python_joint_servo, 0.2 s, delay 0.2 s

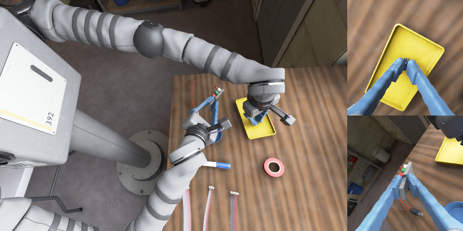R joints 31 30 -42 111 -133 57 2, 543 27 127, 38 81 -45, 63 -58 -52, 7. L joints 74 -9 -77 27 -139 89 -58, 704 -21 23, 13 -5 -99, -91 -40 -10, 6. Camera 493 -245 685, -14 39 -91, 98 -7 -18
right.servo_j([0.538, 0.525, -0.741, 1.929, -2.319, 1.001, 0.034])
right.gripper.move(0.007)
left.servo_j([1.292, -0.149, -1.349, 0.471, -2.419, 1.555, -1.004])
left.gripper.move(0.006)

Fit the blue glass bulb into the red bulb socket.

right.gripper.move(0.000)
left.servo_j([1.257, 0.014, -1.280, 0.732, -2.371, 1.522, -0.970])
left.gripper.move(0.029)
